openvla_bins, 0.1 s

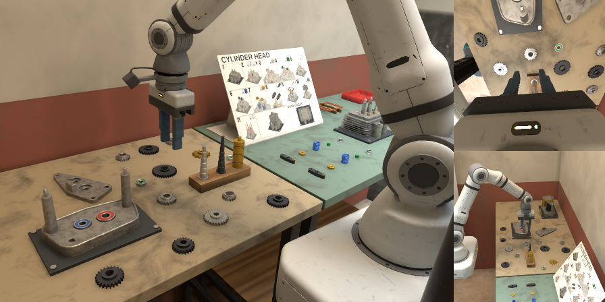R -124 -24 837, -6 91 42, -63 -36 69, 40. Base. Camera 496, 6 -90 -42

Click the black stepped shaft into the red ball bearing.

141 123 140 128 128 128 92 128 128 128
